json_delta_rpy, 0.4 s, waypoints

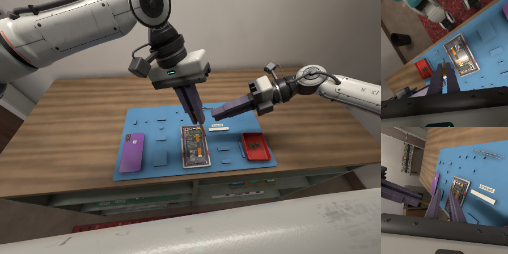R 438 -136 129, 7 87 -49, 10 -49 -86, 20. L 391 -65 180, -23 -32 -92, 39 84 -38, 10. Base. Head -8 54. Camera 142 -10 494, 58 -8 -81, -13 -99 0

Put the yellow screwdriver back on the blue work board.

{"right": {"position": {"x": -7.7, "y": 15.3, "z": 52.8}, "rotation": {"roll": -20.2, "pitch": -22.6, "yaw": 13.8}}, "left": {"position": {"x": 32.1, "y": 12.6, "z": 14.6}, "rotation": {"roll": 2.3, "pitch": 20.1, "yaw": 27.0}, "grip": 0.00}, "head": {"pan": -0.1, "tilt": 0.0}}
